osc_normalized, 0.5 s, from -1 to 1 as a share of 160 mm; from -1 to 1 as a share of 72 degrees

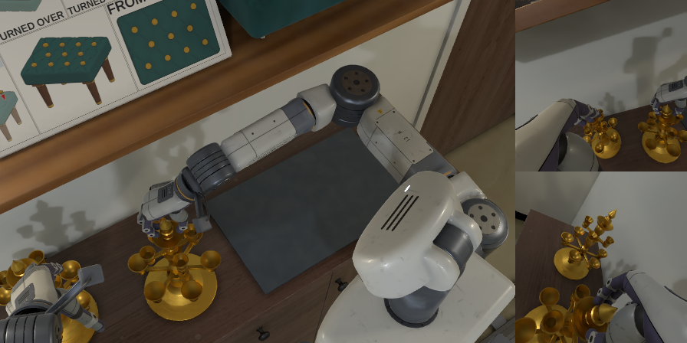R 514 130 298, 0 -2 -100, 64 77 -1, 33, tips 15 22 124, 24 70 125, 6 70 125, -10 41 59, -22 40 54. L 400 360 521, 0 -34 -94, -100 0 0, 96, tips 15 12 123, 21 -106 124, 4 -106 125, -13 -107 122, -28 -104 102. Base. Camera -28 391 1351, 41 -39 -83, -68 -73 1

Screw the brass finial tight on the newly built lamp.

[0.001, 0.000, 0.003, -0.001, 0.001, 0.668, 0.31, 0.000, 0.000, 0.000, 0.000, 0.000, 0.000, 0.000, 0.000, 0.000, 0.001, 0.007, 0.023, -0.004, 0.006, 0.025, 0.000, 0.000, 0.000, 0.000, 0.000, 0.000, -1.00, 0.000, 0.000, 0.000, 0.000, 0.000, 0.000, 0.000, 0.000, 0.000, 0.000, 0.000, 0.000, 0.000, 0.000, 0.000, 0.000, 0.000, 0.000]
